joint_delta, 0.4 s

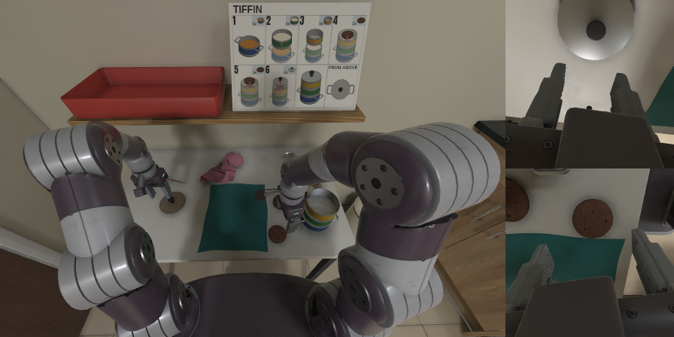R joints -18 9 2 134 0 35 95, 318 -108 130, 0 -1 -100, -97 -22 0, 85. L joints 23 17 22 95 0 46 -23, 419 343 115, -1 0 -100, 0 -100 0, 50. Torso joints 576. Base. Head 0 48. Camera 20 1 701, 67 0 -74, 0 -100 0

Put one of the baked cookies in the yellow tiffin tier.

R463574571508500343638500 L500499500501500500500500 B500500500
